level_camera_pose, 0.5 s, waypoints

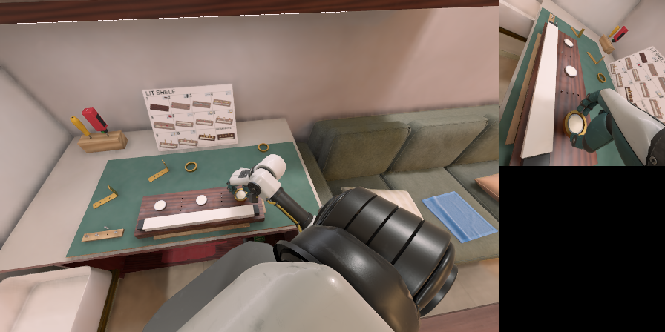R -33 633 355, 1 100 1, -93 0 37, 44, tips 15 17 124, 24 75 125, 7 76 126, -10 40 66, -21 39 59. Base. Head -38 52. Camera 711, 0 79 61, 100 0 0
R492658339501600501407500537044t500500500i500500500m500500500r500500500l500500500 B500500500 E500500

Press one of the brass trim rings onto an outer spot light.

R492658339500600500407500537035t501505500i500496500m500496500r500499500l501500500
